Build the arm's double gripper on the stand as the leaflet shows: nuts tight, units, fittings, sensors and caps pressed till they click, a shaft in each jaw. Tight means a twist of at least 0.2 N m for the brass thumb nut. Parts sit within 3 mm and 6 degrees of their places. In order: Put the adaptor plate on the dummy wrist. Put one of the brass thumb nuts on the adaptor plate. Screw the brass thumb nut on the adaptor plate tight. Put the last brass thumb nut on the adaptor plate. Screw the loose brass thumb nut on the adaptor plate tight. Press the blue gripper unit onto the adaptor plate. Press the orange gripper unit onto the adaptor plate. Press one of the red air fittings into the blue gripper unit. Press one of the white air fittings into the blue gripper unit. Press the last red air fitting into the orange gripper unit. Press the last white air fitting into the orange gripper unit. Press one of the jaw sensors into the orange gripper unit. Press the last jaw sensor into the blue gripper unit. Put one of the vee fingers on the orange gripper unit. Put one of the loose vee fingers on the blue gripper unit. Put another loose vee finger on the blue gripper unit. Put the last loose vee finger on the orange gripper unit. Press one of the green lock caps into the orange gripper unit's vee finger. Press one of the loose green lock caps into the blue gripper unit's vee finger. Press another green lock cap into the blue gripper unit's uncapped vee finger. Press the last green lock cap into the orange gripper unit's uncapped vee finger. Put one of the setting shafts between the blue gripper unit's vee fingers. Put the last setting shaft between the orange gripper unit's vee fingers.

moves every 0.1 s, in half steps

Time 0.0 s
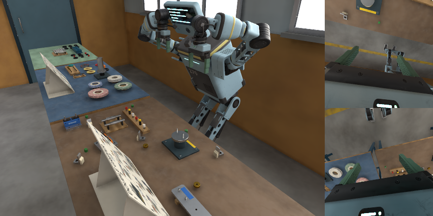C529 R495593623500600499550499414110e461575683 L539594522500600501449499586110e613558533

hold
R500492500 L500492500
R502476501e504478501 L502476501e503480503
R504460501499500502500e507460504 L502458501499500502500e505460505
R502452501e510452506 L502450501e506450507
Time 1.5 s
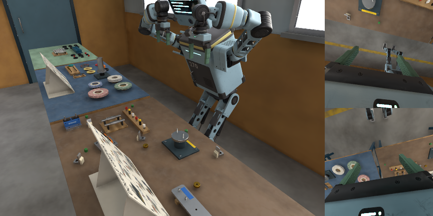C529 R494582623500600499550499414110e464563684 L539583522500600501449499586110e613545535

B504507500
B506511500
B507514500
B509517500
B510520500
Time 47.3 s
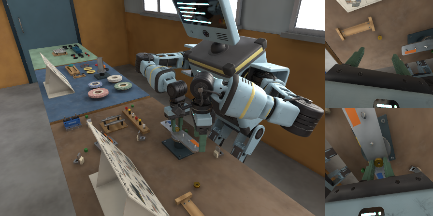C529 R510658481499600500406499467025e470591546 L528624411500600500495500600080e600593398

R500500500500602500500
R501500502500602500500
R501500502500602500500
R501500502500602500500
R500500500500602500500e504482499
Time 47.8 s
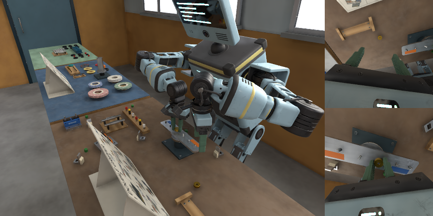C529 R510658481500600500419500558025e471589545 L528625411500600500495500600080e600593398

R501500502500604500500
R501500502500602500500
R501500502500602500500
R501500502502602499500
R501500502502602499500
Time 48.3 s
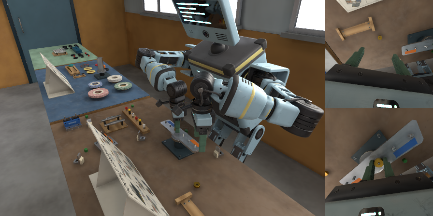C529 R510658481500600500503500600025e471585545 L528624411500600500495500600080e600593398

R501500502500602500500
R501500502500596500500
R501500502502560499500
hold
hold
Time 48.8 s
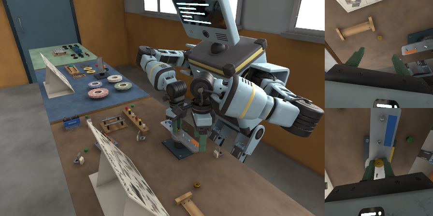C529 R510658481501600500563500578025e472583545 L528624411500600500495500600080e600593398

hold
R501500502502472499515
R501500502502442499510
R500500500500420500500e498506501
R500500500500404500500
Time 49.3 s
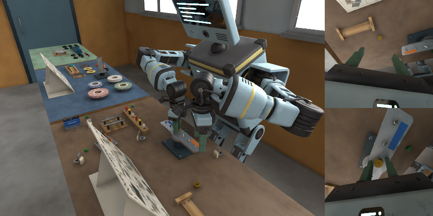C529 R510658481500600500530500595035e472584545 L528624411500600500495500600080e600593398

R500500500500398500500
R500500500500398500500
R499500498500400500500
R500500500500398500500
R500500500500398500500e498508501
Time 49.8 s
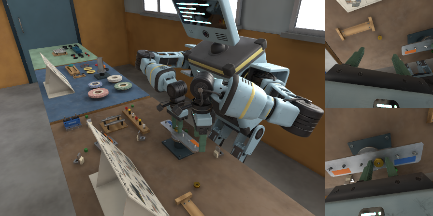C529 R510658481500600501438499579035e471588545 L528624411500600500495500600080e600593398

R500500500500398500500
R500500500500398500500
R500500500499398498500
R500500500499398498500e499504502
R500500500500398500500
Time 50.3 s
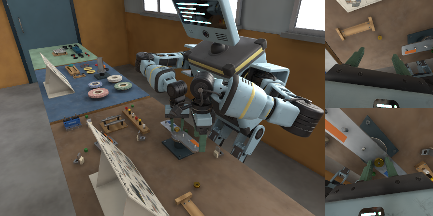C529 R510658481500600500400500494035e470590546 L528624411500600500495500600080e600593398

R500500500500398500500
R500502500500398500500
R499500498500398500500
R500500500500398500500
R500500500500398500500
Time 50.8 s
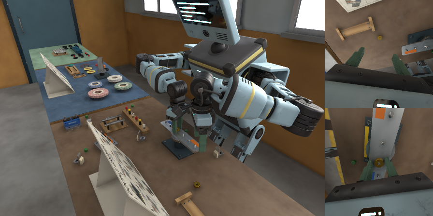C529 R510658481499600500448499414035e470593546 L528624411500600500495500600080e600593398

R500500500500398500500
R500500500500398500500e498504501
R500500500500398500500
R500500500500398500500
R500498500500398500500
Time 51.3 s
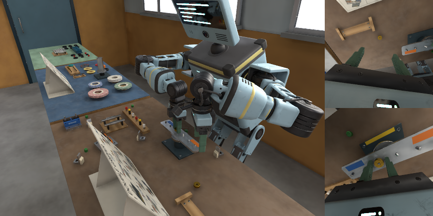C529 R510658481500600499542499409035e469595546 L528624411500600500495500600080e600593398

R500500500502398499500e500502500
R500500500502398499500
R500500500500398500500
R500500500500398500500
R500500500500398500500
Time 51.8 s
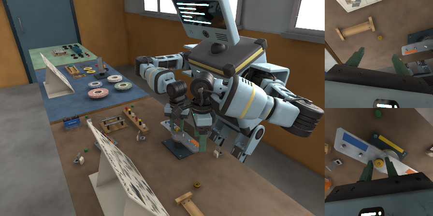C529 R510658481500600500598500482035e469596546 L528624411500600500495500600080e600593398

R502500499500406500500e500500500
R500500500500442500500
R500500500500478500500
hold
hold
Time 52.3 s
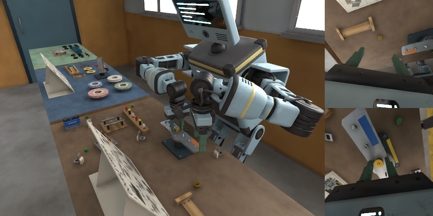C529 R510658481500600500596500528035e469596546 L528624411500600500495500600080e600593398

R500500500500530500465
R500500500500560500500
R500500500500580500500
R502500499500592500500
R500500500500600500500e502490499
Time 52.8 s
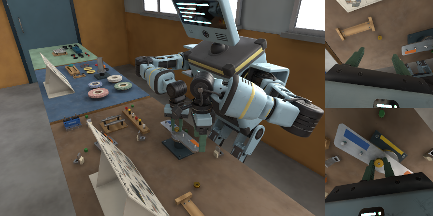C529 R510658481500600500596500472025e469596546 L528624411500600500495500600080e600593398

R500500500500602500500
R500500500500602500500
R500500500500600500500
R500500500500600500500
R500500500500602500500e500492500
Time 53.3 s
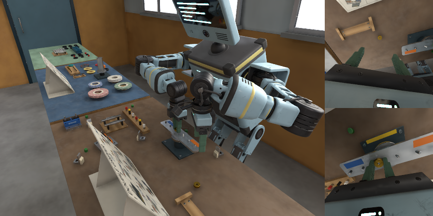C529 R510658481500600499533500406025e469594546 L528625411500600500495500600080e600593398

R500500500500602500500
R500500500500600500500
R500500500500600500500
R500500500500602500500e502488499
R501500502500602500500
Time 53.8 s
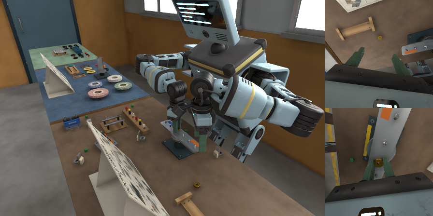C529 R510658481500600500441499419025e470592546 L528624411500600500495500600080e600593398

R501500502500600500500
R501500502500600500500
R501500502500602500500
R501500502500602500500
R501500502500602500500e505484497
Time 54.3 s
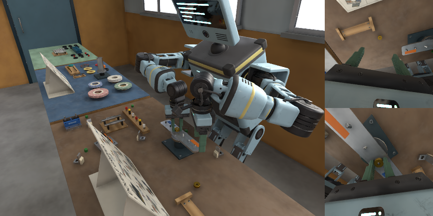C529 R510658481500600500400500501025e470591546 L528625411500600500495500600080e600593398

R501500502500602500500
R501500502502600499500
R501500502502600499500
R501500502500602500500
R501500502501602502500
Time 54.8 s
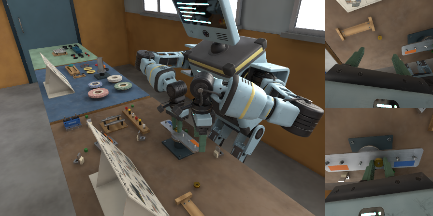C529 R510658481500600500443500582025e471588545 L528625411500600500495500600080e600593398

R500500500502602501500
R498500501502602499500e504484499
R498500501500596500500
R501500502500560500500
R501500502500524500500
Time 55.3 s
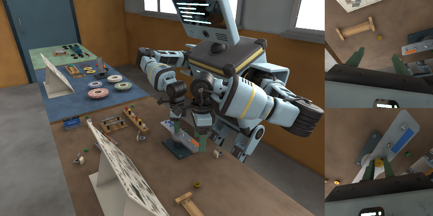C529 R510658481501600500521500598025e472585545 L528625411500600500495500600080e600593398

hold
hold
R501500502502500499519
hold
hold
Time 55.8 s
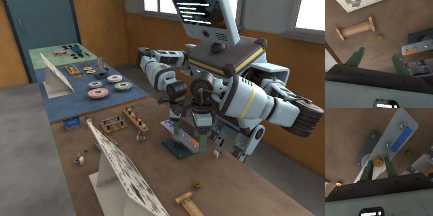C529 R510658481501600500523499597040e472585545 L528624411500600500495500600080e600593398

hold
R500496500 L500504500
R500478500 L500520500500496500500
R497460503 L500540500500494500500
R481450515500494500500 L500564500500490500500
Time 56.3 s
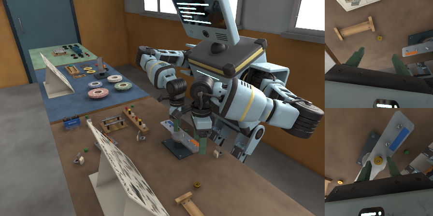C529 R510653482501600501524499597044e472582546 L528629411500600500493500600080e600595398

R463448533500486500500 L500582500500488500500
R446454552500482500500 L500592500500486500500e516524498
R432458564500482500500 L500594500501486502500
R426464570500482500500 L500592500501486502500
R426470572500480500500 L501592502500486500500
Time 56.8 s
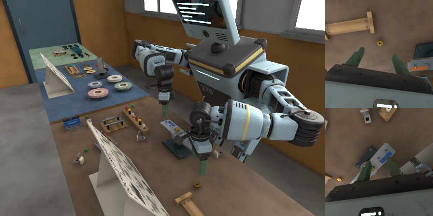C529 R495641496501600500508500600044e464578566 L528653411500600500480500598080e603602397

R426474570500480500500 L500584500500488500500
R424478570501480502500e487500590 L500570500500490500500
R422480573502480501500e493500589 L500550500
R424480572502480499500e498504583 L501530502
R424480572500482500500e502508582 L500514500501498502500
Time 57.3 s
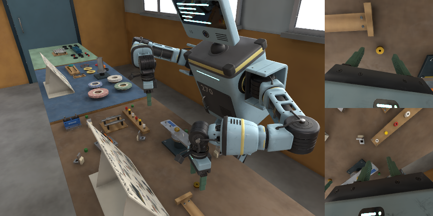C529 R474635515500600500489500599044e460578591 L528670411500600500473500596080e603609398

R424482572500482500500e505510579
R424482572500480500500 L500500500500500500500
R422484573502480499500
R422486573502480501500
R422484573501480502500
